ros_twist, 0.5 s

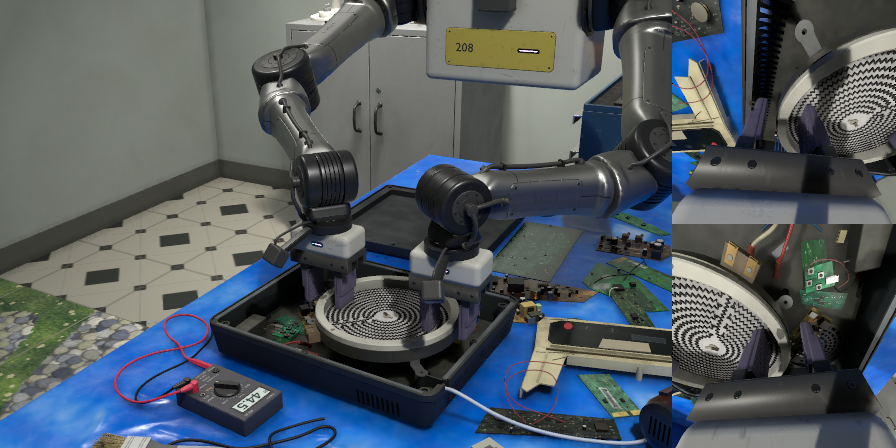R 626 -41 71, 0 0 -100, 0 -100 0, 40. L 624 144 72, 0 0 -100, 1 -100 0, 40. Camera 1427 479 566, -78 -49 -38, -52 85 -3

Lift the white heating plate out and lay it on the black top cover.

right_twist: {linear: {x: -0.001, y: 0.000, z: -0.001}, angular: {x: 0.00, y: 0.00, z: 0.00}}
right_gripper: {position: 0.000}
left_twist: {linear: {x: 0.000, y: 0.000, z: -0.001}, angular: {x: 0.00, y: 0.00, z: 0.00}}
left_gripper: {position: 0.000}
